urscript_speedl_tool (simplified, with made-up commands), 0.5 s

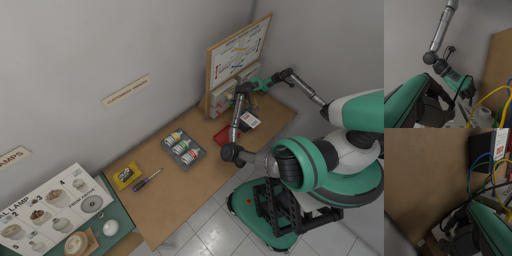R 448 954 967, -17 62 76, -63 53 -57, 6, tips 15 30 124, 16 58 123, 7 44 74, -10 40 66, -21 39 59. L 343 824 827, 4 74 67, -95 24 -21, 1, tips 12 -35 125, 16 -58 126, 6 -44 65, -10 -42 58, -21 -41 53. Base. Camera 1053, -3 84 55, 100 4 0

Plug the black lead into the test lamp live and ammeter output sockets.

right: speedl(in_tool([-0.003, 0.001, -0.002, 0.00, 0.00, 0.00]), a=5)
right: rq_move(216)
right: set_thumb([0.000, 0.000, 0.000])
right: set_index([-0.003, 0.012, 0.002])
right: set_middle([0.000, 0.000, 0.000])
right: set_ring([0.000, 0.000, 0.000])
right: set_little([0.000, 0.000, 0.000])
left: speedl(in_tool([0.000, 0.000, 0.000, 0.00, 0.00, 0.00]), a=5)
left: rq_move(255)
left: set_thumb([0.000, 0.000, 0.000])
left: set_index([0.000, 0.000, 0.000])
left: set_middle([0.000, 0.000, 0.000])
left: set_ring([0.000, 0.000, 0.000])
left: set_little([0.000, 0.000, 0.000])
set_base([0.000, 0.000, 0.000])
